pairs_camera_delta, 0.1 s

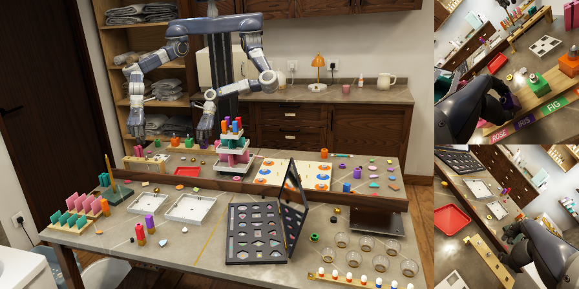R -337 -23 1561, 10 93 36, 0 37 -93, 27, tips 15 26 124, 24 68 126, 6 68 125, -10 40 66, -21 39 60. L -69 -13 1760, 6 92 38, 36 -38 86, 29, tips 15 -24 124, 24 -68 125, 6 -68 125, -10 -43 56, -22 -42 51. Base. Camera 752, -9 -91 -40

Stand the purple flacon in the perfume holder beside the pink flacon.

R: rotation rx=+0.0 ry=+0.0 rz=+0.1 grip=+1 thumb thumb_x=+0 thumb_y=+0 thumb_z=+0 index index_x=+0 index_y=+0 index_z=+0 middle middle_x=+0 middle_y=+0 middle_z=+0 ring ring_x=+0 ring_y=+0 ring_z=+0 little little_x=+0 little_y=+0 little_z=+0 | L: position x=+0 y=+1 z=+0 grip=-23 thumb thumb_x=+0 thumb_y=-11 thumb_z=-2 index index_x=-2 index_y=+6 index_z=-2 middle middle_x=+0 middle_y=+5 middle_z=-2 ring ring_x=+0 ring_y=+1 ring_z=+0 little little_x=+0 little_y=+0 little_z=+0 | base forward=+0 left=+0 turn_left=+0.0
